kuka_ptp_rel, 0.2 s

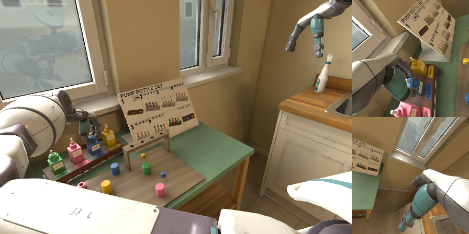R joints 127 53 -54 104 -105 105 -136, 706 -281 1319, 0 0 -100, 100 0 0, 119, tips 21 -14 152, 30 130 154, 6 130 155. L joints 126 67 -100 70 108 -49 -23, 851 593 970, 4 -1 -100, -94 34 -4, 36, tips 21 -29 153, 34 -86 155, 9 -85 154. Torso joints 398. Base. Camera 36 400 1455, 86 -21 -46, -24 -97 -2

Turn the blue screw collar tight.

L: PTP_REL {A1 2.10, A2 0.94, A3 -2.67, A4 4.21, A5 -10.35, A6 2.10, A7 17.83}
L: GRIP(44.4)
L: SET_index({index_x 1.0, index_y 1.1, index_z 0.0})
L: SET_middle({middle_x 0.0, middle_y 1.0, middle_z 0.0})
